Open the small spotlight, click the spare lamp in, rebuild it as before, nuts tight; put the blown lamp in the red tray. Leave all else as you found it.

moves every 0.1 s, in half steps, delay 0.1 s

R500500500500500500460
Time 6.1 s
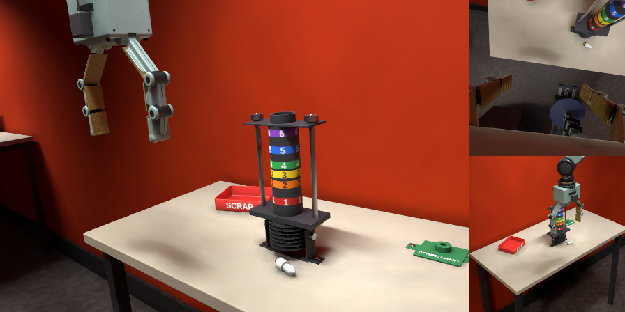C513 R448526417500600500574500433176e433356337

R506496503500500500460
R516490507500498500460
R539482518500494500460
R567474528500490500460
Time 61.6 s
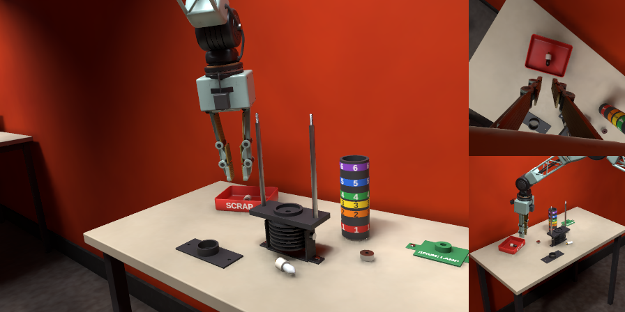C513 R492562481506599510597497475029e457413378

R475488370491494489500
R483496362491486486500
R492502359490478485500
R509506356488470483500
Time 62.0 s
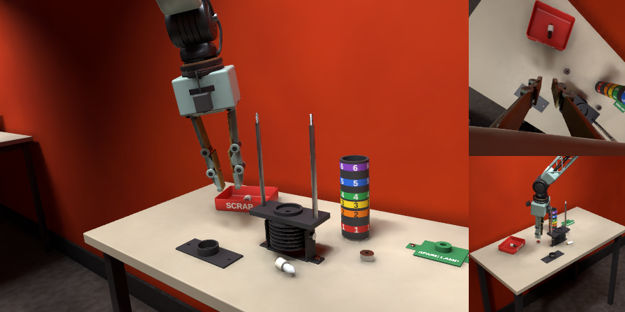C513 R488560453515598509598487484029e452392367

R520510358490464482500
R532516372488458483500
R540520389488454486500
R546528403488454489500
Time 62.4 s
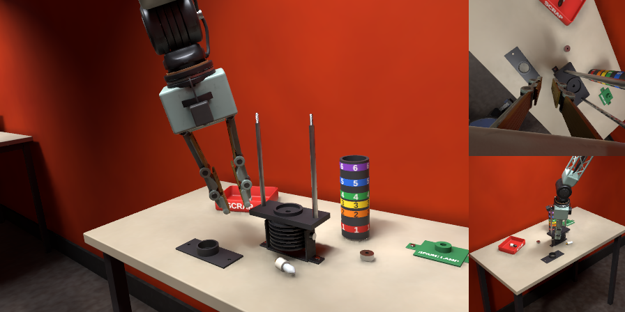C513 R493563427523597511596475514029e454381358

R552534414490454490500
R554538427490456493500
R554550447493464496500
R549554467494474497500
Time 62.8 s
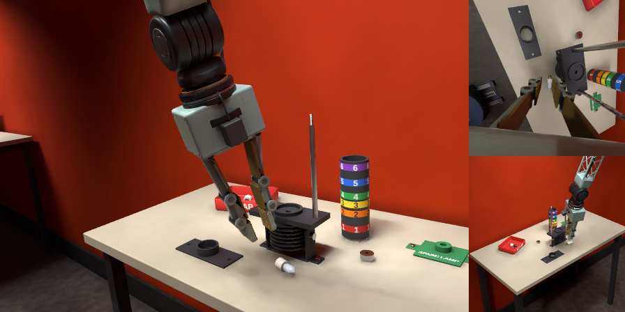C513 R504570412524596515585472544029e464382355

R535550487496486499500
R521536501
R509516505
R503506503
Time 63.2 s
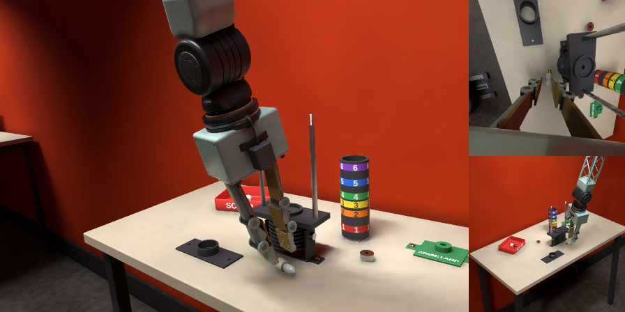C513 R509579410523596514582473550029e470388357

hold
hold
hold
hold
R503508503
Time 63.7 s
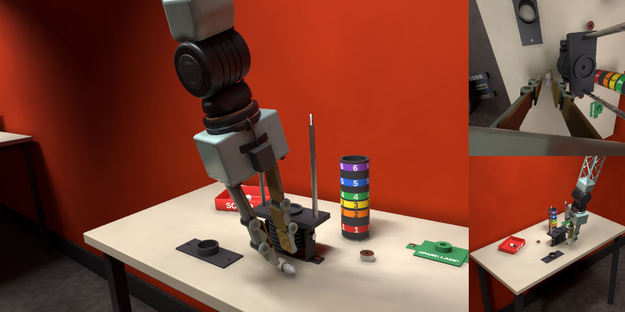C513 R509578410524596514582472549029e470388357

R507520504
R511528505
R511528505
R510526504
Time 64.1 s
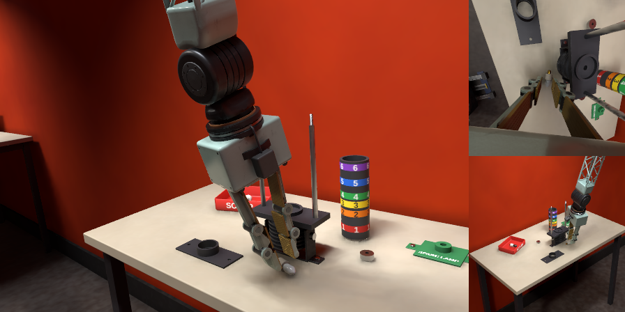C513 R511582411524596514582472549029e472392360

R509522505
R504510504500502500500
R501502501
hold
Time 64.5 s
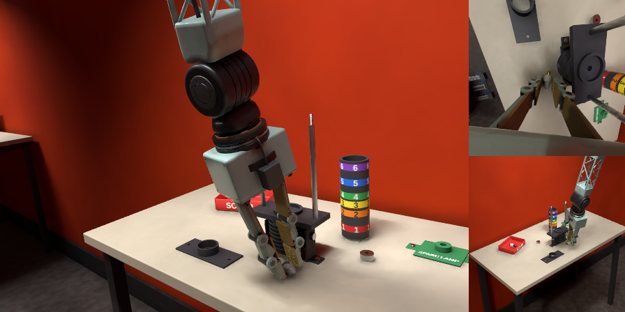C513 R512586412524596514583473549029e473395361

R501500501500500500488
hold
hold
hold
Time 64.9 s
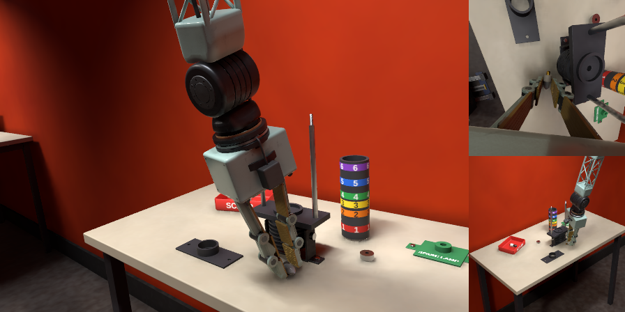C513 R512586412524596514583473549021e473395361

hold
hold
R497498497499500501500
R496498496499500504500
R494498494497500506500
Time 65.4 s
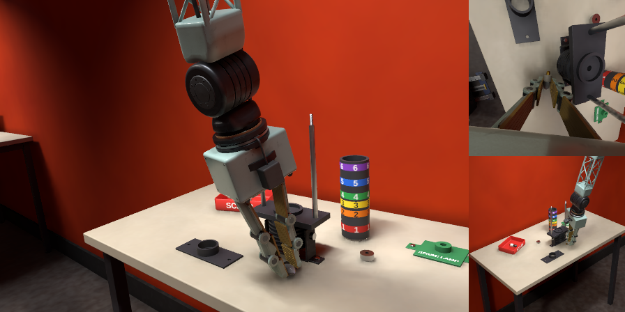C513 R512586412523596513583473549021e473395361

R496498493496500507500
R491498495495500509500
R491500495495500509500
R491502497495500511500
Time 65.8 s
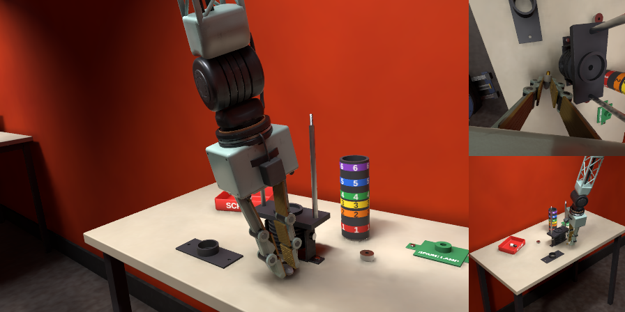C513 R511585411518598510584479549021e474395360

R493500496493500513500
R490500496493498513500
R490502496490500516500
R493502496490500519500
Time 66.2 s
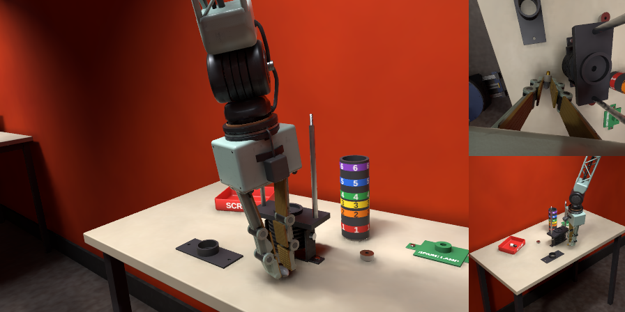C513 R509585410511599506585488551021e477396360

R493502496490500519500
R496502499496500513510
R499502499497500506508
hold
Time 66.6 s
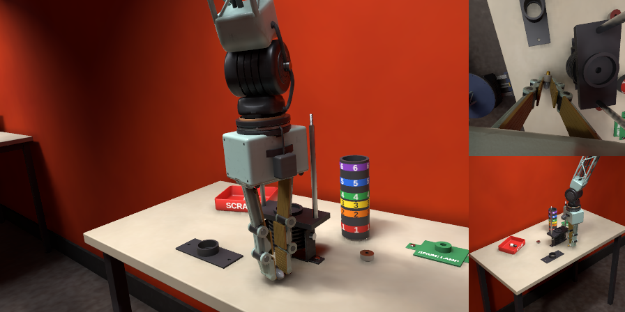C513 R508586409501600500586499551026e480398360

R500500500
hold
hold
hold
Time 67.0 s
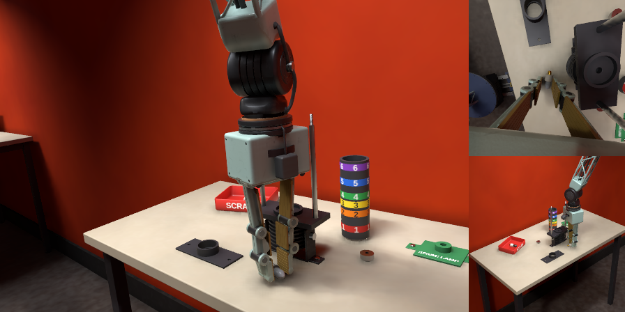C513 R508586409500600500586500551029e480398360

R500500500503500503500
R500502500506500503500
R501504499509500505500
R501506499510500507500
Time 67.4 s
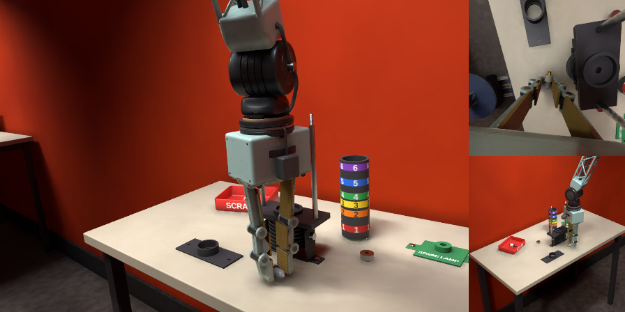C513 R508586409499600502586500551029e482398358

R504504499509500505500
R501502501506500503500
hold
R500500500501500501500
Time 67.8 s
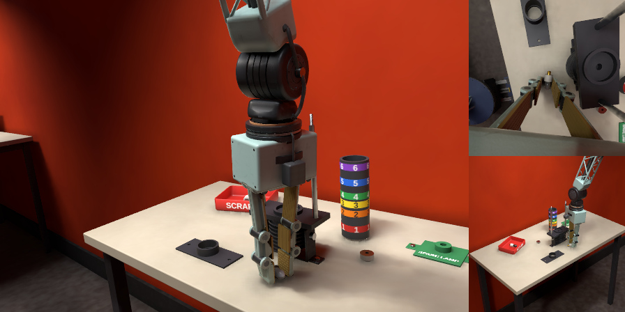C513 R508587409496600507586500551029e484398357

hold
R500500500500500500471
R500500500500500500500
hold
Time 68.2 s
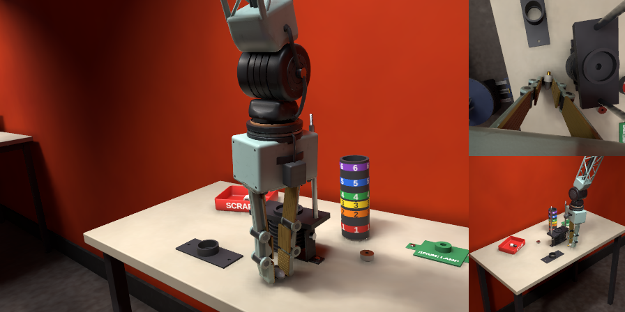C513 R508587409496600507586500551029e484398357

hold
hold
hold
hold
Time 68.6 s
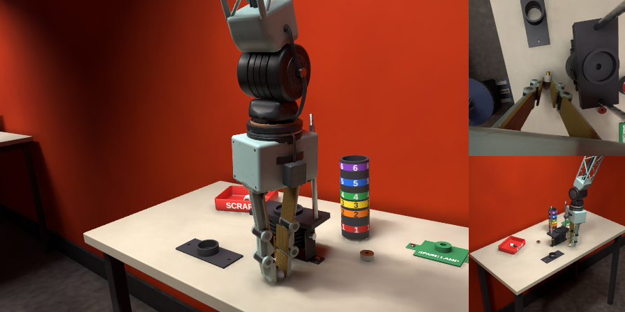C513 R508587409496600508586500551020e484398357

hold
R496486499
R491470497499496499500
R487452496497482492500
R484448499494466486500
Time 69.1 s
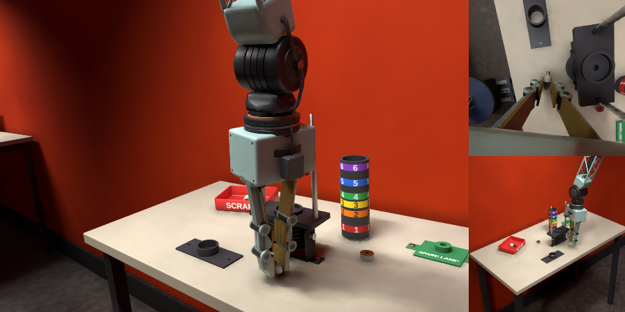C513 R507582409497600507583498555020e481393355

R483448503490452479500
R485454505484446476500
R487460504483442472500
R492462503481442471500
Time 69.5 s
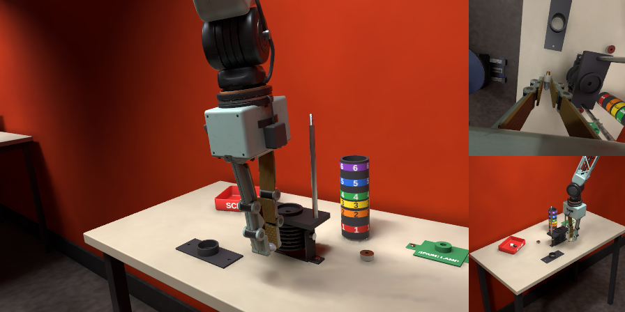C513 R504572409511599501557493582020e469386355

R496462504481444468500
R499462507480444466500
R503464508478446465500
R509466508478448462500
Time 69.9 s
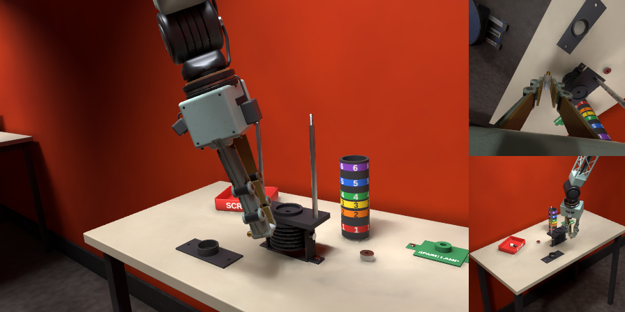C513 R503564410532595497519497598020e456382358

R514464511481450459500
R516462515481452457500
R519462521482454452500
R523462525485456449500
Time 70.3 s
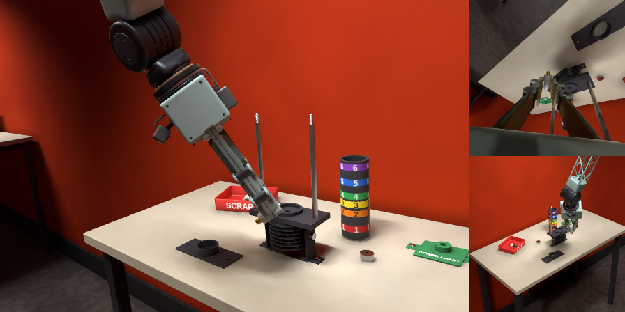C513 R507557412557582500486510598020e445382361

R526462531491456446500
R525464535496458446500
R522470538502460446500
R519476541509460448500
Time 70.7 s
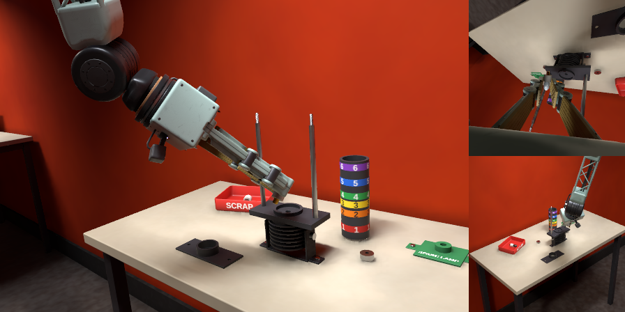C513 R512549419579559517464523590020e438388367

R518484542516460449500
R513498538527458454500
R509510534536458463500
R503528525545458477500
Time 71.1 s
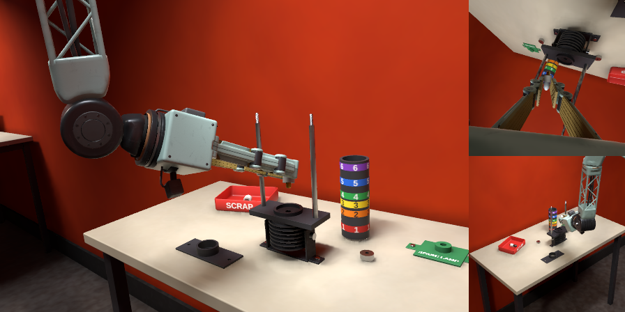C513 R515548426584530546447523582020e442405378

R499542518546458489500
R497552511544462498500
R497554506535470504500
R497548503523480505500
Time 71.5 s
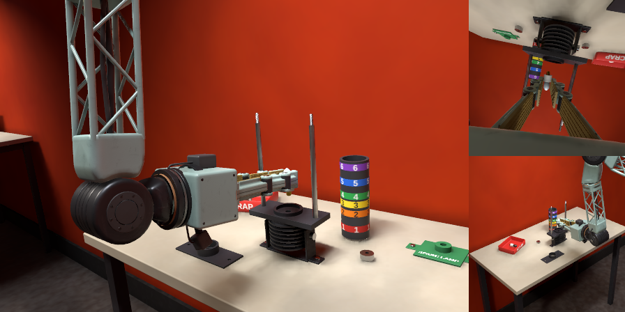C513 R515557429571511570430503571020e459430385

R499536499
R500522500
R501510499
hold
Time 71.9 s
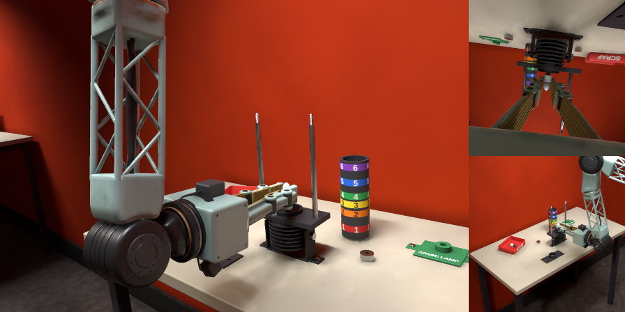C513 R515562429568508573427499568020e464438386

hold
R500502500
R499508501
R499516501
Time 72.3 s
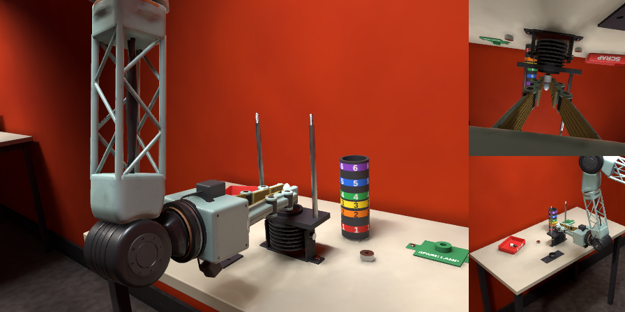C513 R515562429568509573427499568020e464438386

R501520501
R501522501
R500522500
R500522500
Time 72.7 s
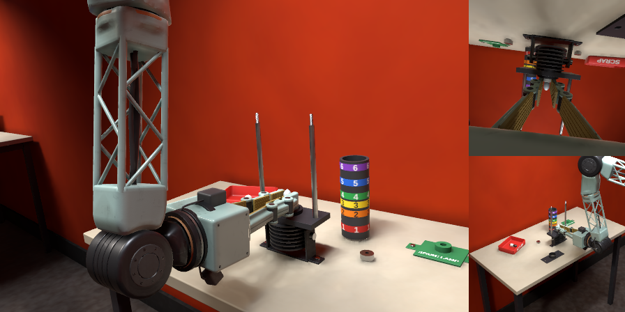C513 R515565429568507573427499568020e464443387

R500524500
hold
hold
R501514501
